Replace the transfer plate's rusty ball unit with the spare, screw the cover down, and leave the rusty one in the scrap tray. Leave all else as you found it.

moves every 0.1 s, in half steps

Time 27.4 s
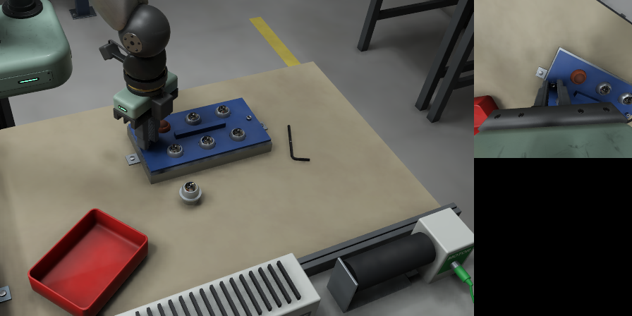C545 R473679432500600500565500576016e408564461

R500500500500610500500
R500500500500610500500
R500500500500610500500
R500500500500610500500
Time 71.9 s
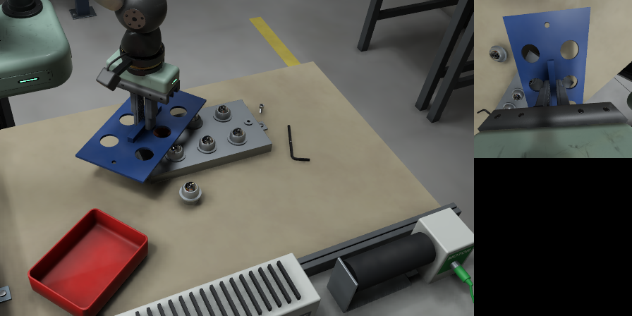C545 R469670434500600499406500533012e393564449

R415498471501430502500e428490486
R415498471500432500500
R415502471500444500500
R419510473500456500500
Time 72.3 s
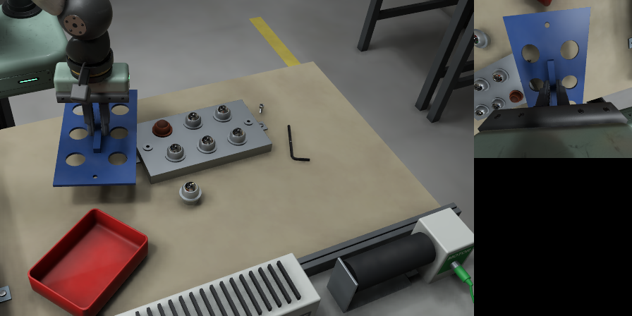C545 R450670427500600500401500484012e378562448

R444536481500476500500
R473556491
R490556498
R497540500
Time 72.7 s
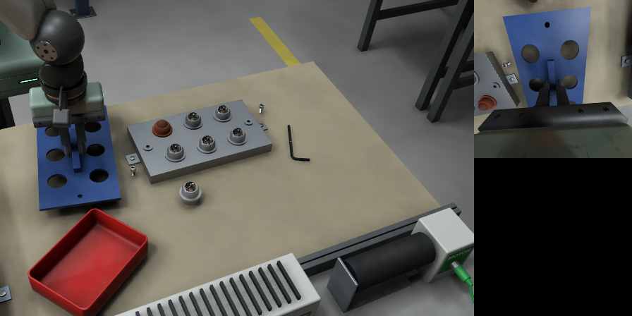C545 R442680424500600500404500474012e375564443

R500528500
R500520500
R500510500
hold
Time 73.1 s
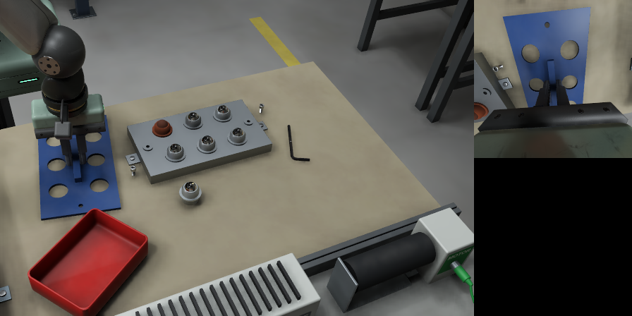C545 R442685425500600500404500474012e377566441

hold
hold
R500500500500500500534
hold
hold
